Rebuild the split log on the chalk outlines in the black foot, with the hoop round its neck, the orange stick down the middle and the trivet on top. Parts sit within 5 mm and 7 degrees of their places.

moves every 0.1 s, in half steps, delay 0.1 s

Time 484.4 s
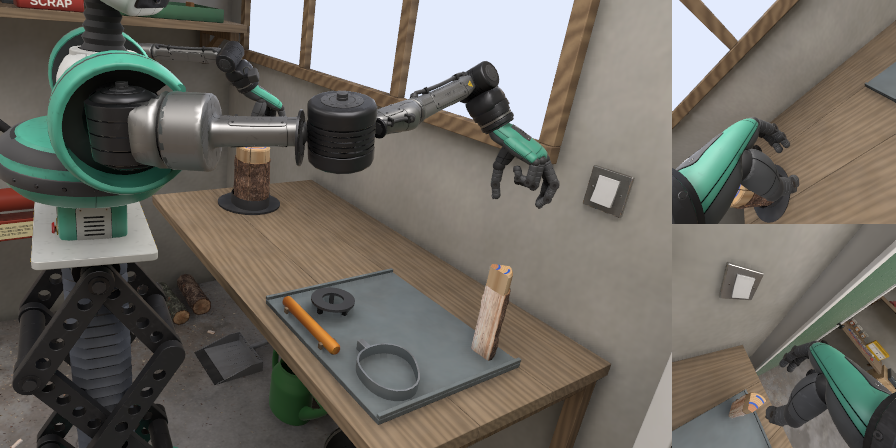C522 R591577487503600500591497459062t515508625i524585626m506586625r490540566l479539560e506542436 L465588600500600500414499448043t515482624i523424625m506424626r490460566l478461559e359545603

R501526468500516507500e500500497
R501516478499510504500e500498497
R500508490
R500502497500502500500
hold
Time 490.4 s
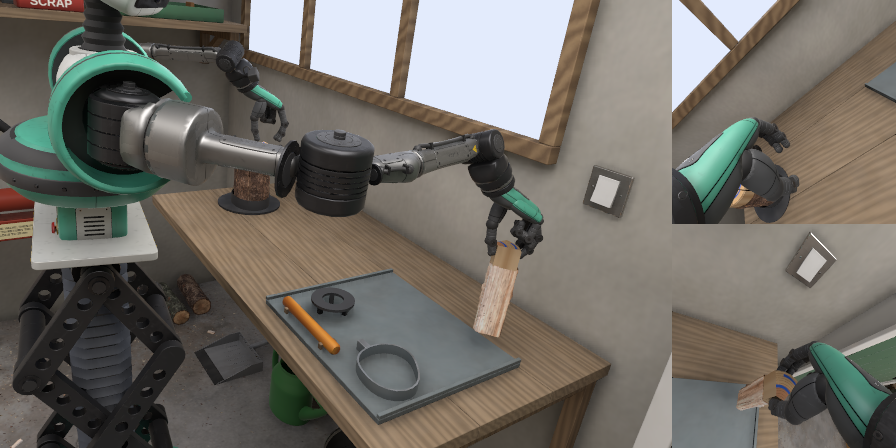C522 R590600486500600499595501532037t515519625i524570625m506572625r490542556l478541551e505553418 L464588600500600500414499448043t515482624i523424625m506424626r490460566l478461559e359545603

R498498499503460500500
R499498502501480498500
R500498500
hold
hold
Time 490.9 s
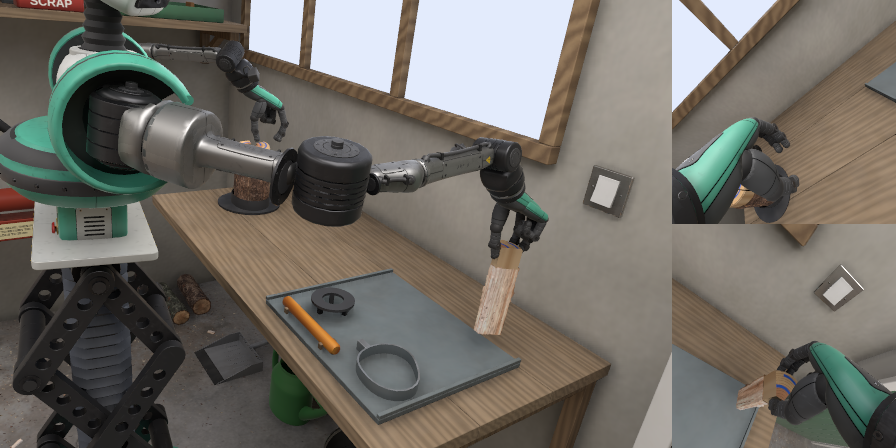C522 R590600486500600500584500555037t515519625i524570625m506572625r490542556l478541551e504554417 L465588601500600500414499448043t515482624i523424625m506424626r490460566l478461559e359545603

B500502504
B501507515
B501515531
B502523547
B502531560
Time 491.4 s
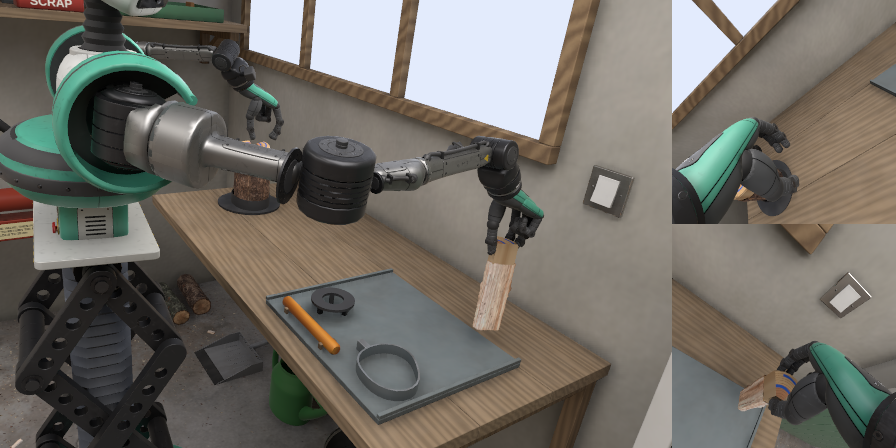C522 R589601498500600501581500559037t515519625i524570625m506572625r490542556l478541551e507554430 L457587606499600500417500443043t515482624i523424625m506424626r490460566l478461559e348545604

B502535569
B501538574
B501538575
R498496493500500500500 B501536572
B501532565
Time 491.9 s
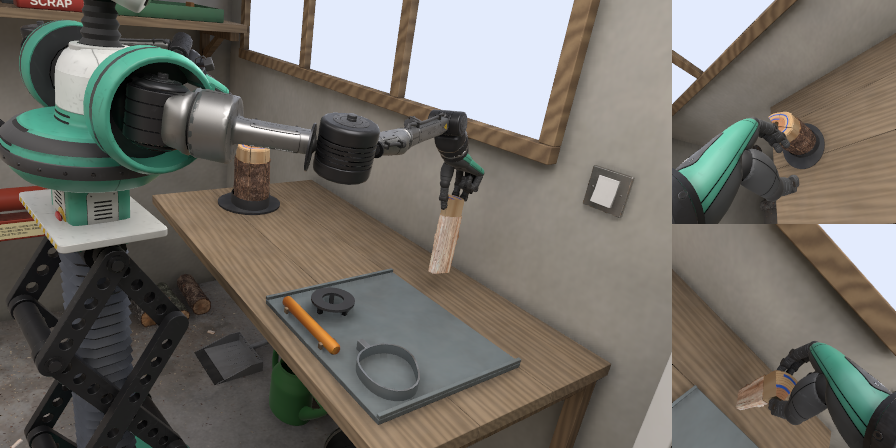C522 R571601560500600500564500577037t515519625i524570625m506572625r490542556l478541551e509554473 L416588632500600499434499425043t515482624i523424625m506424626r490460566l478461559e311545602

B501526554
B501520540
B501511524
B501506512
B504506514
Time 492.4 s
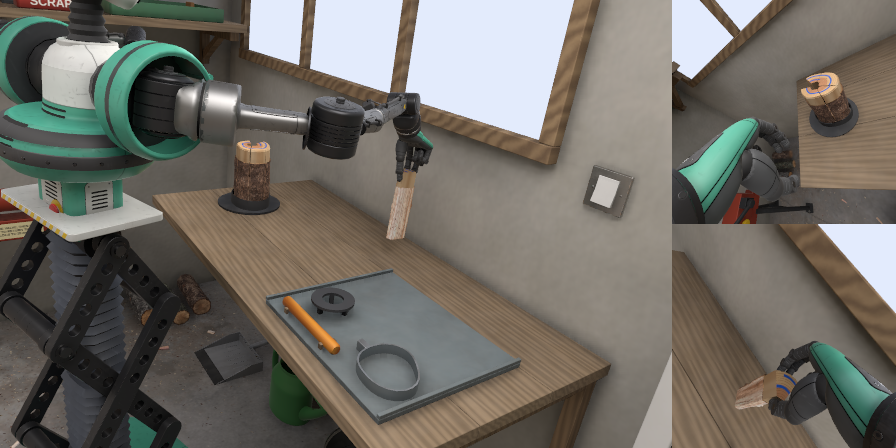C522 R552600594500600499551500586037t515519625i524570625m506572625r490542556l478541551e506554495 L389588642500600499446499416043t515482624i523424625m506424626r490460566l478461559e294545598

B508512527
B512520545
B514527559
B516532569
B517534574
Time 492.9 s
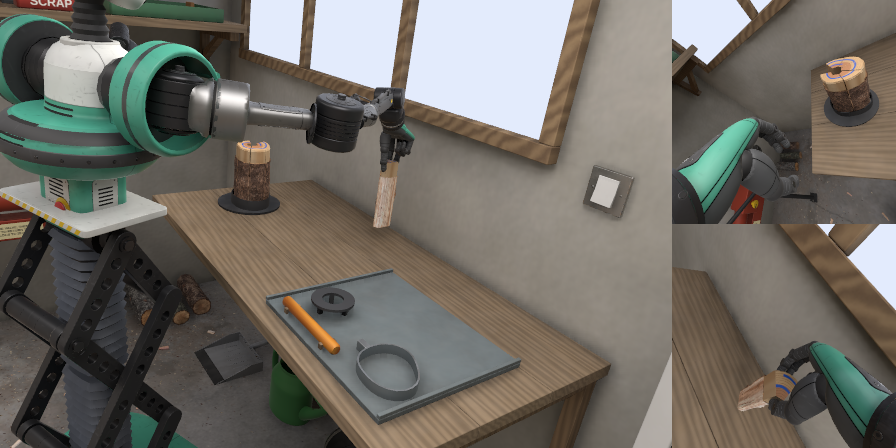C522 R537601624499600500539500592037t515519625i524570625m506572625r490542556l478541551e502554524 L369588649500600500458499409043t515482624i523424625m506424626r490460566l478461559e276545592

B518535576
B517533573
B515529567
B513525556
B511519543
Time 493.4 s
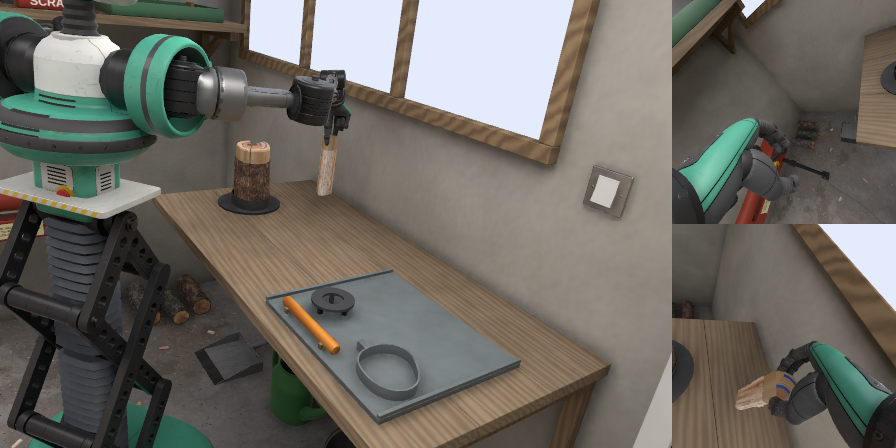C522 R495601674500600500515500599037t515519625i524570625m506572625r490542556l478541551e487554567 L325588657500600499482499402043t515482624i523424625m506424626r490460566l478461559e251545578

B507512527
hold
hold
hold
hold
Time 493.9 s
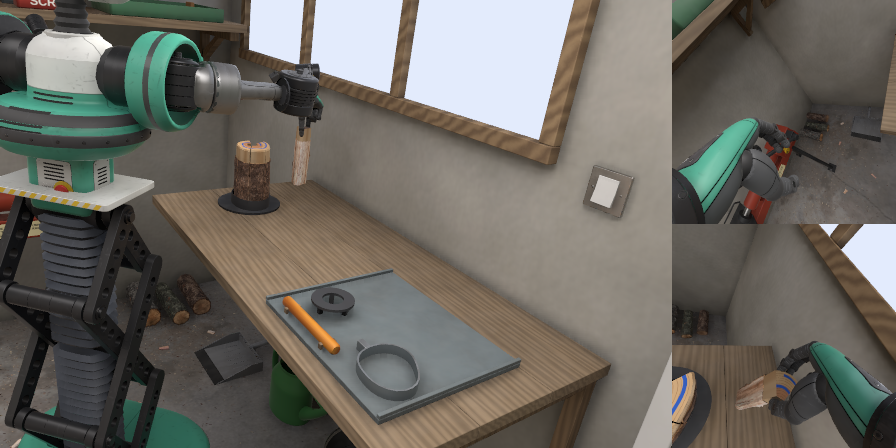C522 R482600684500600500509500600037t515519625i524570625m506572625r490542556l478541551e483554575 L314588656500600499488499401043t515482624i523424625m506424626r490460566l478461559e247545575

hold
hold
hold
hold
hold
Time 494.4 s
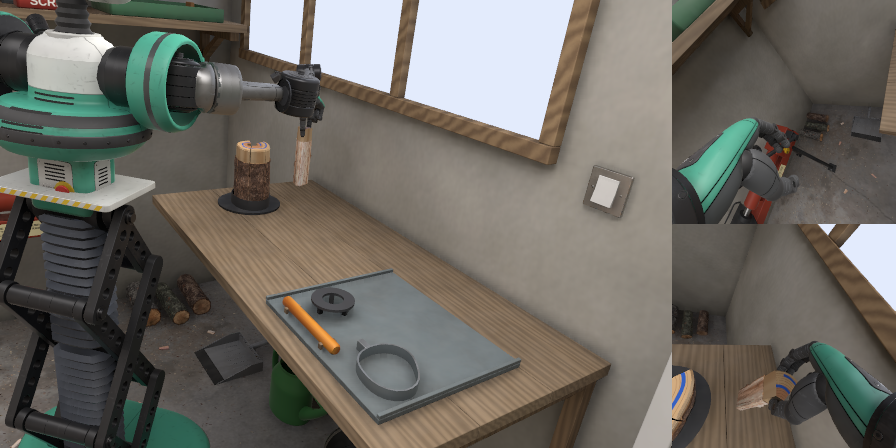C522 R482600685500600500509500600037t515519625i524570625m506572625r490542556l478541551e483554575 L314588657500600499488499401043t515482624i523424625m506424626r490460566l478461559e247545575

R488498503
R466498512
R438498524
R416496533
R403496538
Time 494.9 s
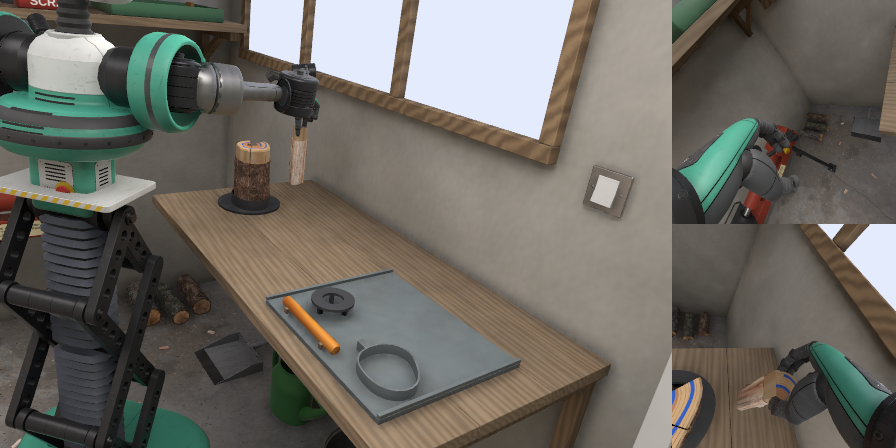C522 R474601687500600500509500600037t515519625i524570625m506572625r490542556l478541551e479554579 L314588656500600499488499401043t515482624i523424625m506424626r490460566l478461559e247545575

R399498535
R402498525e465494531
R412498512e476492519
R434496499
R456498490
